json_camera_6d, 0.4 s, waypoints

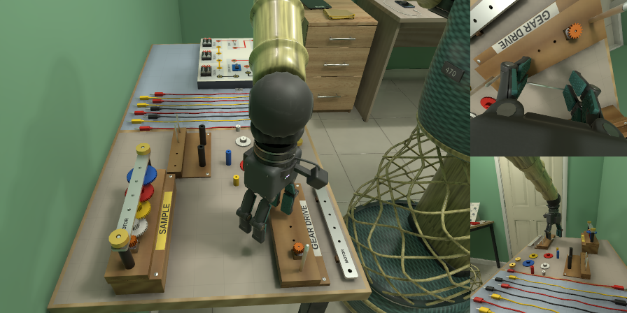R 58 107 567, -1 76 65, -67 48 -57, 72. Camera 499, 1 -76 -65
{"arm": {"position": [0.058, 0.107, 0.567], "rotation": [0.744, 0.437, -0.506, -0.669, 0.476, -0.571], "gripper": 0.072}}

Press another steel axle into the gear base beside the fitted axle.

{"arm": {"position": [0.075, 0.114, 0.562], "rotation": [0.143, 0.642, -0.754, -0.990, 0.088, -0.113], "gripper": 0.062}}
